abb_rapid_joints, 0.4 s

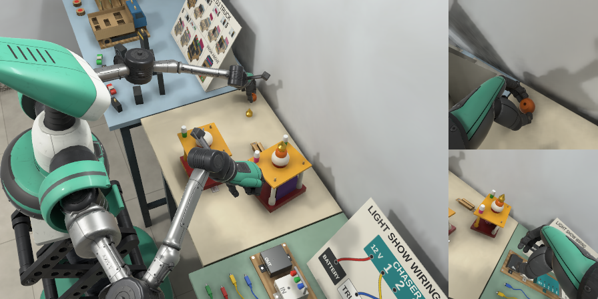R joints 107 86 -70 128 -97 84 -138, 437 -300 283, 0 0 -100, 100 0 0, 25, tips 14 27 125, 24 67 125, 6 67 125, -10 41 66, -21 39 59. L joints 85 21 -87 44 43 -68 99, 736 258 16, 18 -9 -98, -50 -87 -1, 29, tips 15 -24 124, 24 -70 125, 6 -68 125, -10 -40 64, -21 -39 58. Torso joints 219. Base. Camera 126 -907 1265, 25 59 -77, 92 -39 0
T_ROB_R: MoveAbsJ [106.9,86.1,-70.4,127.8,-97.1,83.9,-138.4], vmax, fine, tool0;
T_ROB_R: g_MoveTo 25.0;
T_ROB_R: Set_thumb [14.4,26.6,124.6];
T_ROB_R: Set_index [23.8,66.6,125.4];
T_ROB_R: Set_middle [6.0,66.7,125.5];
T_ROB_R: Set_ring [-9.7,40.5,66.1];
T_ROB_R: Set_little [-21.5,39.3,59.4];
T_ROB_L: MoveAbsJ [84.8,20.6,-87.0,43.9,43.0,-68.2,99.1], vmax, fine, tool0;
T_ROB_L: g_MoveTo 29.4;
T_ROB_L: Set_thumb [15.0,-24.4,124.3];
T_ROB_L: Set_index [23.7,-69.7,125.4];
T_ROB_L: Set_middle [6.2,-67.9,124.6];
T_ROB_L: Set_ring [-9.7,-40.0,63.9];
T_ROB_L: Set_little [-21.5,-39.3,57.9];
Set_torso [219.3];
Set_base [0.0,0.0,0.0];

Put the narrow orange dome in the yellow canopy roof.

T_ROB_R: g_MoveTo 24.8;
T_ROB_R: Set_thumb [14.5,26.3,124.5];
T_ROB_R: Set_index [23.7,66.8,125.4];
T_ROB_R: Set_ring [-9.8,40.6,65.4];
T_ROB_R: Set_little [-21.3,39.4,59.4];
T_ROB_L: MoveAbsJ [88.0,31.8,-89.4,67.0,45.0,-71.3,99.6], vmax, fine, tool0;
T_ROB_L: g_MoveTo 14.4;
T_ROB_L: Set_thumb [16.0,-35.1,121.7];
T_ROB_L: Set_index [22.7,-62.7,124.4];
T_ROB_L: Set_middle [6.3,-62.3,122.9];
T_ROB_L: Set_ring [-9.7,-40.0,59.4];
T_ROB_L: Set_little [-20.5,-40.3,54.9];
Set_base [-0.1,0.2,0.0];
